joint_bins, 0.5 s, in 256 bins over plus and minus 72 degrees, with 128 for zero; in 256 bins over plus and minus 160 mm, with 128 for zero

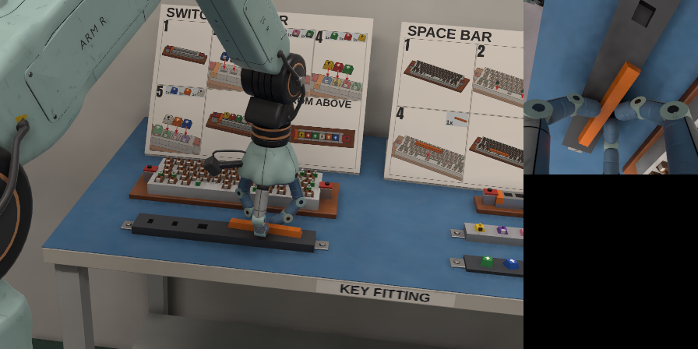R joints 20 49 83 4 42 -18, 523 -202 816, -1 0 -100, 100 -9 -1, 16, tips 0 -21 133, 11 7 133, -11 7 134. Torso joints 280. Base. Camera -449 -301 1387, 89 10 -44, 13 -99 4

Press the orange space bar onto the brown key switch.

128 127 128 128 129 128 0 128 129 128 124 126 127 131 126 126 128 128 128 128
